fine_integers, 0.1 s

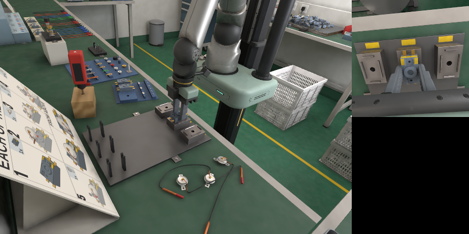R 375 151 56, 0 0 -100, 0 100 0, 30. Base. Camera 772 632 503, -50 -63 -60, -82 57 8
37525,15134,5644,-33,31391,8,2982,0,0,0

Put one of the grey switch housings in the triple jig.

37516,15133,5544,-33,31307,44,4182,0,1,0
